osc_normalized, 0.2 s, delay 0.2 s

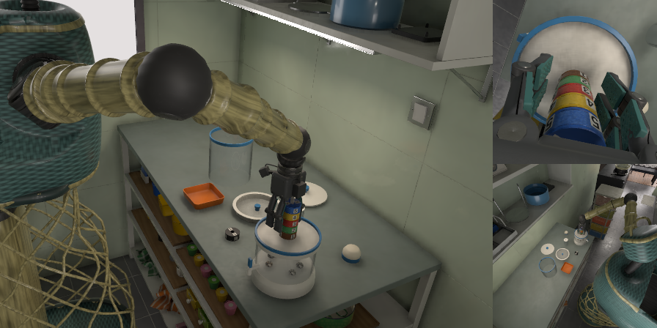R 635 -430 196, 0 0 -100, 92 40 0, 64. Base. Camera 162 -1319 884, 33 82 -47, 94 -33 7

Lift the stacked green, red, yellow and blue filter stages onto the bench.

[0.002, 0.006, 0.002, 0.010, 0.007, 0.001, 0.36, 0.000, 0.000, 0.000]
